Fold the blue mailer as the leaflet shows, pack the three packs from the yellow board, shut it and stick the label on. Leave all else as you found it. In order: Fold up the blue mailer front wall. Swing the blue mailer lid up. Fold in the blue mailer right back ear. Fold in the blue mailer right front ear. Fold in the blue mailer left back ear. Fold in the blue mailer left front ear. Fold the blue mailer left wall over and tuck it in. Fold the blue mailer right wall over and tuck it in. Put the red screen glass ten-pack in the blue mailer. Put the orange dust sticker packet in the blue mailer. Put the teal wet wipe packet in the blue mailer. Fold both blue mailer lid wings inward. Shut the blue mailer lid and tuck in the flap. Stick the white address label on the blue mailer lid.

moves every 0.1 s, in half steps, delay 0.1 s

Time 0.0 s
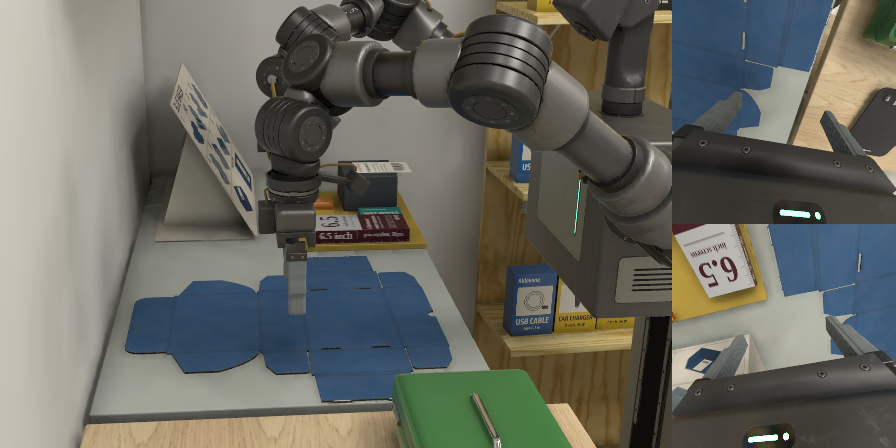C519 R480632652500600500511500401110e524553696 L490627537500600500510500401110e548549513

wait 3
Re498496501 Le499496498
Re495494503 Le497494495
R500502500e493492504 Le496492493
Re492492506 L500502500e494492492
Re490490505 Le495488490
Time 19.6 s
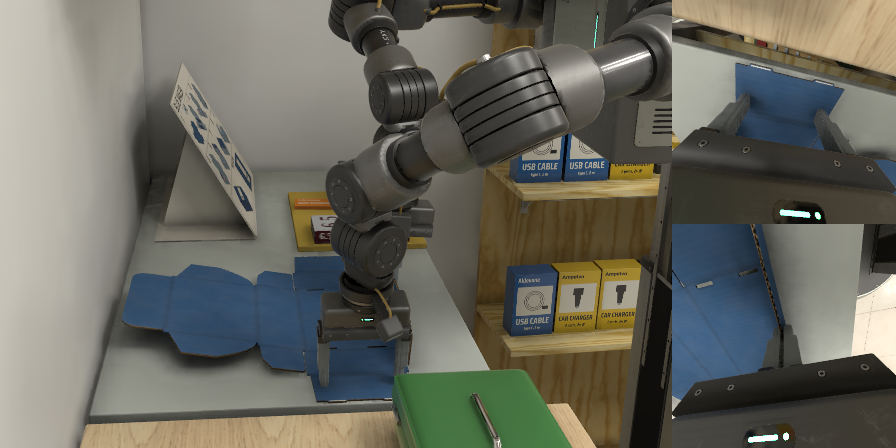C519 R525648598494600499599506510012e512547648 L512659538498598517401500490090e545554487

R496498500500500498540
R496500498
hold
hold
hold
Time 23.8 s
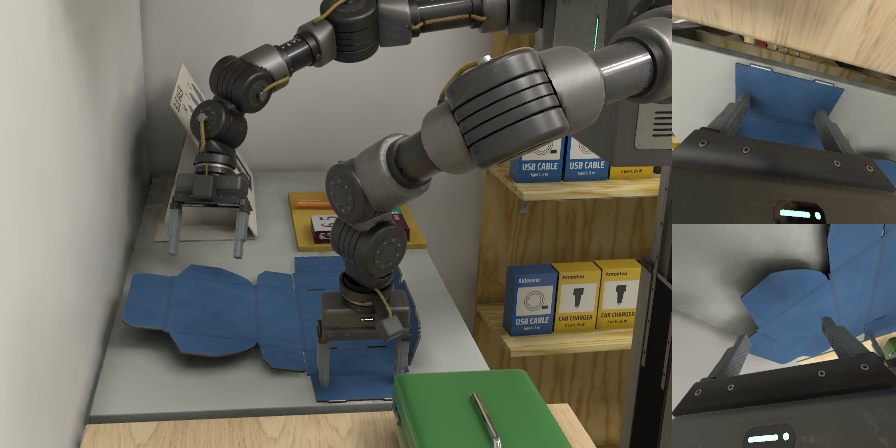C519 R451643611493587450598496479099e508559674 L512659538498599517401500490090e545554487

R496576500500504500500
R508582502
R516548501
R516514503
R512490501
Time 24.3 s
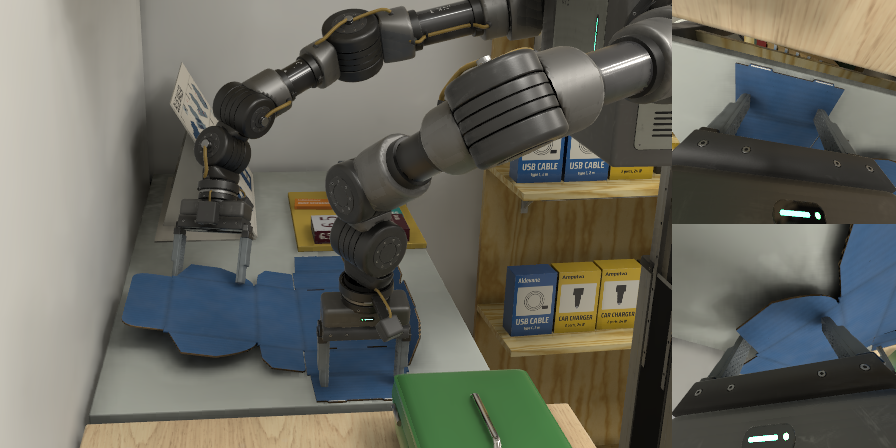C519 R453655611492586450597496477099e509568674 L512659538498599517401500490090e545554487

R508468500
R512454499500498498500
R520438501500496498500
R530430503500492498500e494438548
R542422504500490498500e497434556
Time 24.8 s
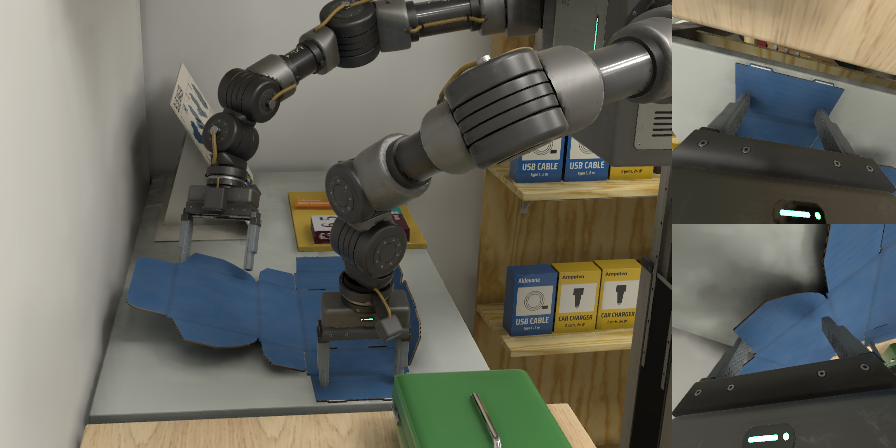C519 R456645612492586450597496478100e508558683 L512659538498599517400500490090e545554487

R552422506500488498500e501436558
R572422509500484498500
R591424512500480498500
R607432515500476498500
R617444519502474496500
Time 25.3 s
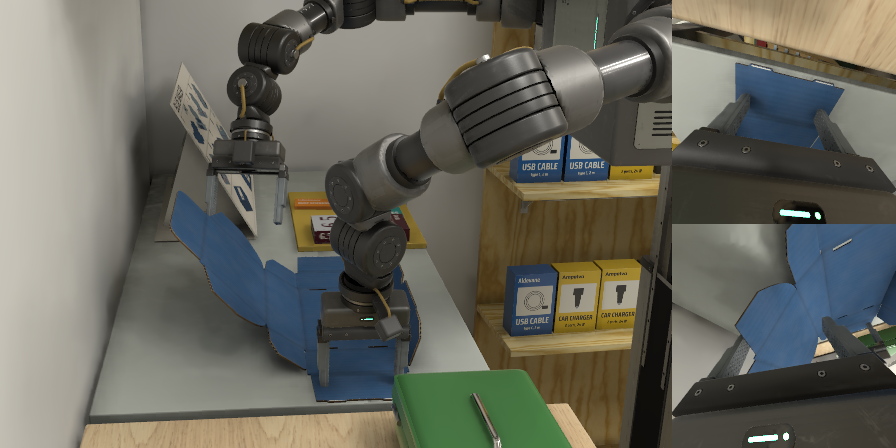C519 R471626615496586450599497488100e509544699 L512659538498599517400500491090e545554488

R623460520508472496500e512454548
R625474520514472493500e509456526
R625488518521476487500e504456494
R623502517527480479500
R609512511529486469500
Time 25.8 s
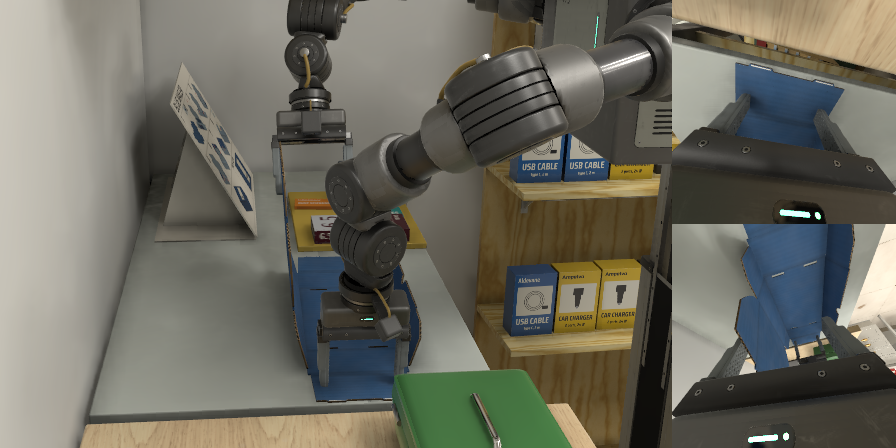C519 R501618620509590459599493507099e511535704 L512659538498599517400500491090e545554487

R592522508528492463500
R574534507526494461500
R560546505524494459500
R544556502522492459500
R530560501522492461500
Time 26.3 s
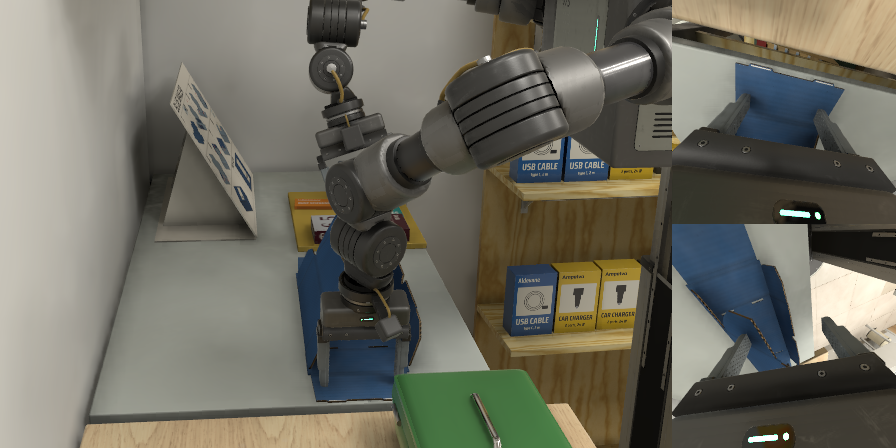C519 R520625622538590479592463509099e508540691 L512659538498599517400500491090e545554487

R520566501522490461500
R514564499520490463500e500546402
R506544498513492475500
hold
R496510498502500498500
